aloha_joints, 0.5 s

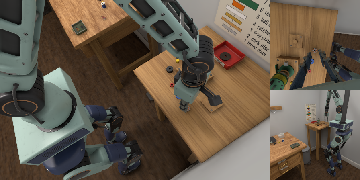R joints 12 35 -16 114 17 34 29, 432 -185 878, 0 1 -100, -93 -37 0, 32. Torso joints 380. Base. Camera 246 -355 1479, 8 48 -87, 85 -49 -19
[0.202, 0.606, -0.279, 1.990, 0.291, 0.591, 0.513, 0.23, 0.380, 0.000, 0.000, 0.000]

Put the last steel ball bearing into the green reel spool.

[0.201, 0.627, -0.275, 1.991, 0.296, 0.564, 0.513, 0.23, 0.380, 0.000, 0.000, 0.000]
